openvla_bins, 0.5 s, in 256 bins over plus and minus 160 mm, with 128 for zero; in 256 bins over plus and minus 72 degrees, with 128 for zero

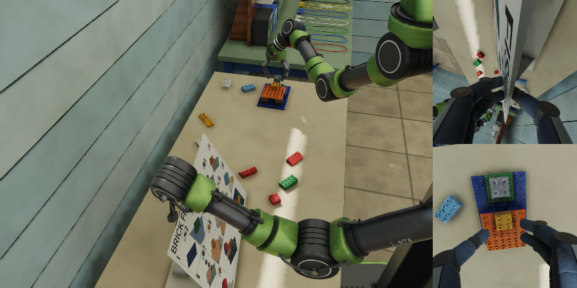R 270 -309 1613, 9 75 66, 95 14 -29, 45, tips 0 -32 145, 12 30 146, -12 31 146. L -64 127 953, 39 22 89, -92 8 38, 0, tips 0 8 145, 12 -9 146, -12 -5 146. Base. Camera 1724, -4 -74 -67

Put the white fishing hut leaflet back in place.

128 128 128 128 128 128 92 128 128 128 128 128 128 128 128 128 123 130 130 128 129 127 0 128 137 133 128 119 133 128 118 134 128 128 128
